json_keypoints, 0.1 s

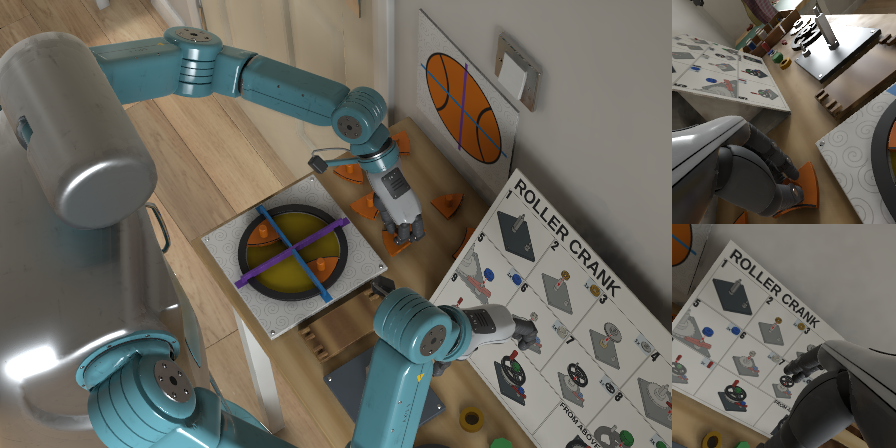R 476 -263 234, 0 0 -100, 100 0 0, 96, tips 15 -12 123, 21 106 124, 4 106 125. L 501 59 27, 0 1 -100, -30 95 1, 6, tips 15 -36 125, 21 -56 126, 4 -56 126. Camera 130 -782 1576, 16 49 -86, 93 -37 -4
{"right": {"points": [475.8, -263.2, 354.3, 417.8, -263.2, 234.3, 533.8, -263.2, 234.3], "thumb": [15.0, -12.0, 123.1], "index": [21.2, 105.6, 124.3], "middle": [4.0, 106.3, 125.3]}, "left": {"points": [500.9, 58.6, 146.6, 496.8, 71.6, 26.7, 504.6, 46.9, 26.5], "thumb": [15.2, -35.5, 124.8], "index": [21.4, -56.5, 125.7], "middle": [3.9, -56.3, 125.8]}}

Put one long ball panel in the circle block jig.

{"left": {"points": [500.9, 58.6, 153.6, 497.6, 68.8, 33.7, 503.7, 49.7, 33.6], "thumb": [15.3, -41.3, 123.5], "index": [20.5, -56.1, 124.7], "middle": [4.0, -53.5, 125.0]}}
